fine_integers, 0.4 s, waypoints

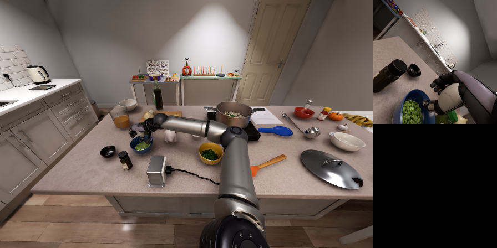R 600 -284 1040, 33 9 -94, 88 32 34, 30, tips 13 19 104, 17 61 105, 3 61 105, -10 61 102. Base. Head -51 35. Camera 105 -71 1467, 51 -63 -58, -78 -63 0
59964,-28367,103991,16659,23661,3939,2961,1279,1857,10424,1744,6067,10511,302,6089,10529,-1007,6059,10228,0,0,0,-8954,6182

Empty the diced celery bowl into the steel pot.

55790,-34958,102577,12294,26595,4690,2931,1262,1885,10415,1741,6074,10509,304,6096,10525,-1005,6065,10225,0,-11,1,-8948,6182
